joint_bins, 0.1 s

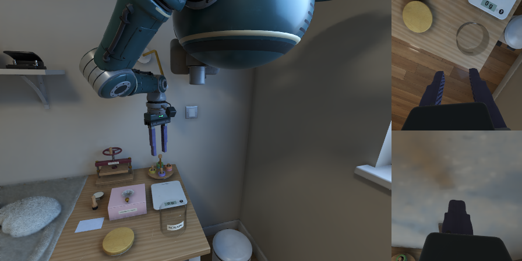R joints 35 63 -19 66 29 -51 41, 448 -614 606, 58 -57 -58, -70 -71 0, 0. L joints 48 5 -86 85 48 -86 65, 256 -17 383, 0 0 -100, -25 -97 0, 34. Torso joints 943. Camera -138 454 647, 44 -84 -30, -88 -47 2

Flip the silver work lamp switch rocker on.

127 127 129 128 127 128 128 0 128 128 128 127 128 129 128 108 121
